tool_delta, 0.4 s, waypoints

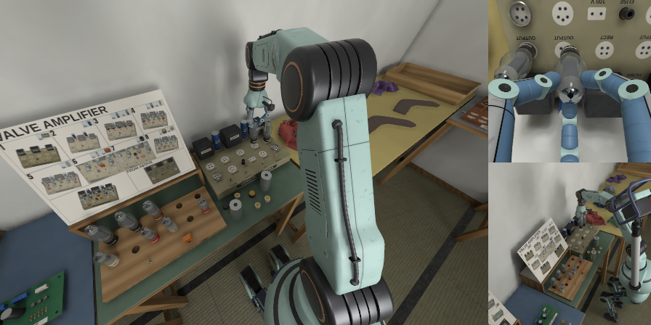R 46 427 582, 0 100 -2, -100 0 -5, 25, tips 0 -19 145, 18 11 146, -18 11 146. Base. Camera 629, 0 77 64, 100 0 0

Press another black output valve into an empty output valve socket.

R489493519500499500485t500524487i470482478m531483479 B500500500
